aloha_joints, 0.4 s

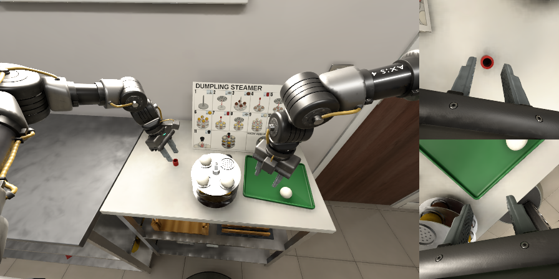R joints 114 20 -114 122 -66 11 47, 436 -145 133, 0 0 -100, -60 -80 0, 50. L joints 99 33 -115 90 -55 22 -133, 556 201 63, -8 -33 -94, -97 24 0, 38. Torso joints 744. Base. Camera 132 7 583, 71 7 -70, 9 -100 0
[1.732, 0.573, -2.013, 1.577, -0.961, 0.383, -2.325, 0.35, 1.987, 0.355, -1.983, 2.138, -1.143, 0.192, 0.815, 0.46, 0.744, 0.000, 0.000, 0.000]

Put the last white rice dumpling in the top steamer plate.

[1.732, 0.574, -2.013, 1.576, -0.961, 0.383, -2.326, 0.35, 1.909, 0.552, -2.101, 2.116, -1.129, 0.071, 0.574, 0.46, 0.744, 0.000, 0.000, 0.000]
